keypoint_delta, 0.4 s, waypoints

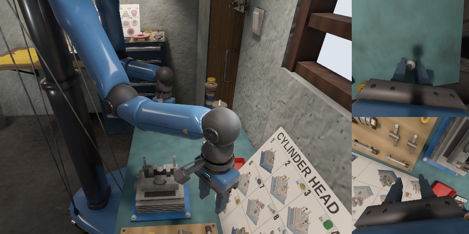R 82 468 343, 0 100 0, -61 0 79, 43. L -69 573 844, -5 98 -17, -95 0 30, 26. Base. Camera 589, -1 54 84, 100 2 0

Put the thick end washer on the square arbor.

R500500500 L510443489551500478501495494 B500500500
